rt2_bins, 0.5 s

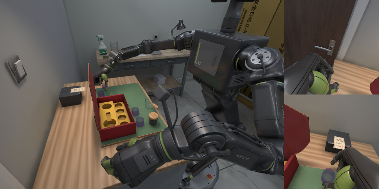R 632 -237 68, 9 41 -91, 97 -22 0, 32, tips 15 14 124, 15 79 125, 6 44 74, -10 41 66, -21 39 59. L 620 310 184, 35 -66 -67, -88 -47 0, 14, tips 15 -26 124, 15 -67 125, 6 -44 75, -10 -40 66, -21 -39 59. Base. Camera 622 529 502, -27 -79 -54, -95 32 2

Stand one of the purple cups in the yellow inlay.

0 128 128 113 130 128 128 169 128 128 128 128 128 128 128 128 128 128 128 128 128 128 128 128 128 128 128 128 128 216 128 128 128 128 128 128 128 128 128 128 128 128 128 128 128 128 128 128
